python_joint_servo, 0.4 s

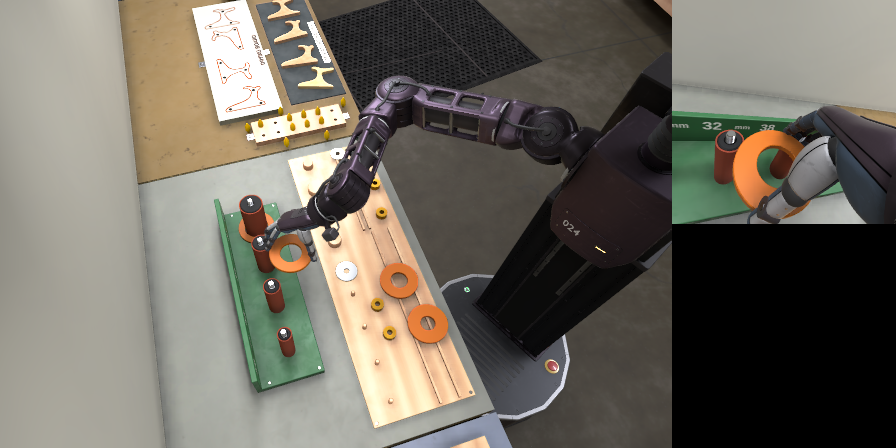R joints 48 73 -50 108 39 -75 99, 520 -393 159, 30 16 -94, 53 -85 3, 81, tips 12 -12 103, 18 86 105, 3 87 105, -10 82 102, -23 83 88. Torso joints 692. Base. Camera 761 17 1028, -35 -39 -85, -75 66 1
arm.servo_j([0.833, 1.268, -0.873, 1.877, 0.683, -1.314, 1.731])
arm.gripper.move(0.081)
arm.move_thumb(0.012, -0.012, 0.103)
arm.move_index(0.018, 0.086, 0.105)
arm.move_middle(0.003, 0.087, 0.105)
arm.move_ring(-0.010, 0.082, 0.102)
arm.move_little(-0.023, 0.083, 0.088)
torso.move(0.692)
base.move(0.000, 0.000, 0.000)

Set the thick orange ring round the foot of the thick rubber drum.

arm.servo_j([0.868, 1.194, -0.846, 1.587, 0.636, -1.325, 1.718])
arm.gripper.move(0.071)
arm.move_thumb(0.013, -0.005, 0.105)
arm.move_index(0.017, 0.081, 0.106)
arm.move_middle(0.003, 0.085, 0.105)
arm.move_ring(-0.010, 0.080, 0.103)
arm.move_little(-0.023, 0.083, 0.089)
